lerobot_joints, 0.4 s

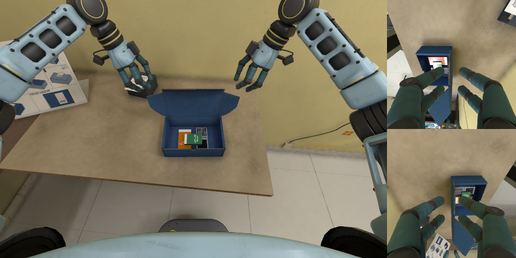R joints 74 36 -55 77 88 -101 -141, 549 -164 244, -4 34 -94, -100 -1 4, 23, tips 19 -20 131, 19 20 131, -19 20 131, -19 -20 131. L joints 84 40 -72 77 100 -93 -142, 549 163 246, -4 -35 -94, 100 -2 -3, 24, tips 19 20 131, 19 -20 131, -19 -20 131, -19 20 131. Torso joints 673. Base. Head 0 56. Camera 125 0 601, 56 0 -83, 0 -100 0
{"right_j1.pos": 74.1, "right_j2.pos": 35.7, "right_j3.pos": -55.0, "right_j4.pos": 77.4, "right_j5.pos": 88.3, "right_j6.pos": -101.1, "right_j7.pos": -141.3, "right_grip.pos": 21, "right_thumb_x.pos": 18.6, "right_thumb_y.pos": -19.6, "right_thumb_z.pos": 130.8, "right_index_x.pos": 18.6, "right_index_y.pos": 20.1, "right_index_z.pos": 130.8, "right_middle_x.pos": -18.6, "right_middle_y.pos": 19.9, "right_middle_z.pos": 131.4, "right_ring_x.pos": -18.6, "right_ring_y.pos": -20.4, "right_ring_z.pos": 131.0, "left_j1.pos": 84.4, "left_j2.pos": 39.8, "left_j3.pos": -71.8, "left_j4.pos": 77.4, "left_j5.pos": 100.0, "left_j6.pos": -92.6, "left_j7.pos": -142.3, "left_grip.pos": 21, "left_thumb_x.pos": 18.5, "left_thumb_y.pos": 20.2, "left_thumb_z.pos": 131.3, "left_index_x.pos": 18.6, "left_index_y.pos": -19.7, "left_index_z.pos": 131.3, "left_middle_x.pos": -18.6, "left_middle_y.pos": -20.2, "left_middle_z.pos": 131.1, "left_ring_x.pos": -18.6, "left_ring_y.pos": 19.6, "left_ring_z.pos": 131.1, "t1.pos": 673.3, "forward.pos": 0.0, "left.pos": 0.0, "turn_left.pos": 0.0, "pan.pos": -0.1, "tilt.pos": 55.9}

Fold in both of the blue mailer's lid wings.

{"right_j1.pos": 70.4, "right_j2.pos": 38.0, "right_j3.pos": -54.9, "right_j4.pos": 83.3, "right_j5.pos": 86.8, "right_j6.pos": -96.8, "right_j7.pos": -139.3, "right_grip.pos": 15, "right_thumb_x.pos": 18.6, "right_thumb_y.pos": -15.6, "right_thumb_z.pos": 129.3, "right_index_x.pos": 18.6, "right_index_y.pos": 13.6, "right_index_z.pos": 128.8, "right_middle_x.pos": -18.6, "right_middle_y.pos": 12.4, "right_middle_z.pos": 128.4, "right_ring_x.pos": -18.6, "right_ring_y.pos": -13.4, "right_ring_z.pos": 129.1, "left_j1.pos": 81.8, "left_j2.pos": 42.4, "left_j3.pos": -72.2, "left_j4.pos": 83.6, "left_j5.pos": 97.7, "left_j6.pos": -88.1, "left_j7.pos": -140.2, "left_grip.pos": 19, "left_thumb_x.pos": 18.5, "left_thumb_y.pos": 17.7, "left_thumb_z.pos": 131.2, "left_index_x.pos": 18.6, "left_index_y.pos": -17.2, "left_index_z.pos": 131.3, "left_middle_x.pos": -18.6, "left_middle_y.pos": -17.7, "left_middle_z.pos": 131.1, "left_ring_x.pos": -18.6, "left_ring_y.pos": 17.1, "left_ring_z.pos": 131.1, "t1.pos": 673.2, "forward.pos": -0.1, "left.pos": 0.0, "turn_left.pos": 0.0, "pan.pos": -0.2, "tilt.pos": 55.9}
